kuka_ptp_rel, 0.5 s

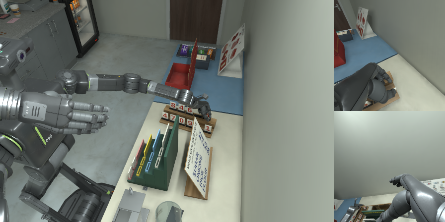R joints 112 38 -35 91 84 -101 87, 410 -153 730, 20 78 -60, 97 -23 3, 96, tips 15 -12 123, 21 106 124, 4 106 125, -13 107 122, -28 104 102. L joints 63 41 -58 53 34 -59 106, 681 463 141, 49 -24 -84, -23 -96 14, 8, tips 15 -30 124, 15 -63 126, 6 -43 74, -10 -40 66, -22 -39 59. Torso joints 382. Base. Camera 710 -496 1106, -20 69 -70, 96 27 -1

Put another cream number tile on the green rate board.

R: PTP_REL {A1 -0.05, A2 0.01, A3 -0.01, A4 0.02, A5 -0.01, A6 0.03, A7 -0.01}
L: PTP_REL {A1 -1.30, A2 -1.73, A3 -1.48, A4 -4.16, A5 -0.27, A6 4.25, A7 0.70}
L: GRIP(8.3)
